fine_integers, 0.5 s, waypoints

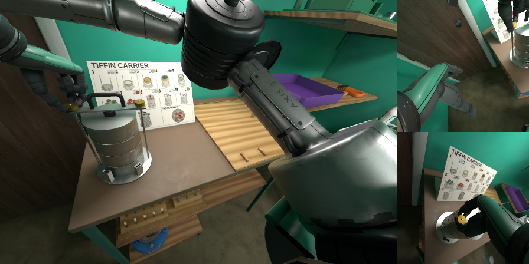R 579 14 246, -1 1 -100, 68 -73 -1, 17, tips 13 31 124, 24 62 125, 6 64 126, -10 41 57, -21 41 51. L 459 244 282, 0 0 -100, -100 0 0, 96, tips 15 12 123, 21 -106 124, 4 -106 125, -13 -107 122, -28 -104 102. Base. Head -35 29. Camera 162 -52 441, 60 -50 -62, -56 -82 11
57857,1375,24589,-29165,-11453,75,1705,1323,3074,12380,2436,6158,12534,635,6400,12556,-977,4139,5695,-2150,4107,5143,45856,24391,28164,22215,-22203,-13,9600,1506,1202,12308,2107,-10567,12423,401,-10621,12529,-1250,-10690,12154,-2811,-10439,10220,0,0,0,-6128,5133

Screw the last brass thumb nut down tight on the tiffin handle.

57646,1342,24549,-26510,-16630,180,1967,1326,2856,12373,2444,6295,12541,612,6514,12567,-970,4089,5741,-2111,4110,5130,45846,24417,28166,22211,-22202,-3,9600,1506,1202,12308,2107,-10567,12423,401,-10621,12529,-1250,-10690,12154,-2810,-10439,10221,12,11,-6,-6108,5128
